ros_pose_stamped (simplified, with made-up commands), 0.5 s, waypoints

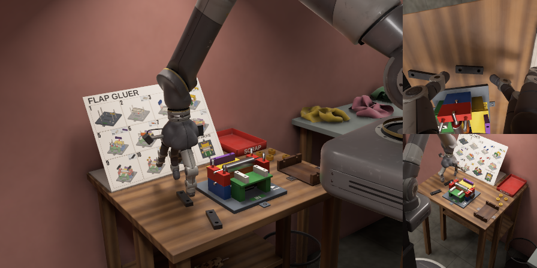R 620 113 63, 0 0 -100, 95 -30 0, 91, tips 0 -58 176, 30 124 158, 0 56 178, -30 125 157. Base. Camera -238 735 547, 74 -60 -32, -64 -77 -4
pose: {position: {x: 0.6204, y: 0.1129, z: 0.0629}, orientation: {x: -0.807, y: -0.591, z: 0.001, w: 0.002}}
gripper: {position: 0.0913}
thumb: {thumb_x: 0.0000, thumb_y: -0.0583, thumb_z: 0.1759}
index: {index_x: 0.0303, index_y: 0.1236, index_z: 0.1580}
middle: {middle_x: 0.0000, middle_y: 0.0563, middle_z: 0.1778}
ring: {ring_x: -0.0303, ring_y: 0.1246, ring_z: 0.1569}
base: {forward: 0.0000, left: 0.0000, turn_left: 0.000}

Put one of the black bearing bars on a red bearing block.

pose: {position: {x: 0.6190, y: 0.1117, z: 0.0229}, orientation: {x: -0.807, y: -0.591, z: 0.000, w: 0.001}}
gripper: {position: 0.0922}
thumb: {thumb_x: 0.0000, thumb_y: -0.0587, thumb_z: 0.1759}
index: {index_x: 0.0303, index_y: 0.1253, index_z: 0.1563}
middle: {middle_x: 0.0000, middle_y: 0.0567, middle_z: 0.1778}
ring: {ring_x: -0.0303, ring_y: 0.1245, ring_z: 0.1571}
